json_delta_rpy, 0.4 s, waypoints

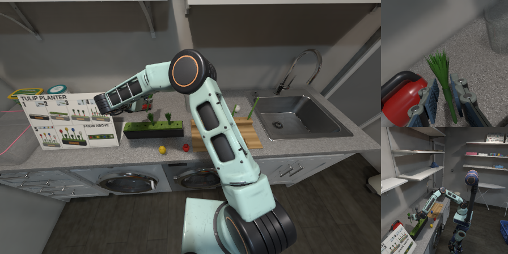R 566 434 185, 82 -14 -56, -26 -95 -14, 23. Base. Camera -3 142 651, 64 6 -77, 9 -100 0

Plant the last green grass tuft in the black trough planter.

{"arm": {"position": {"x": -65.2, "y": 31.1, "z": 20.7}, "rotation": {"roll": -9.2, "pitch": -15.5, "yaw": 19.0}, "grip": 0.07}}
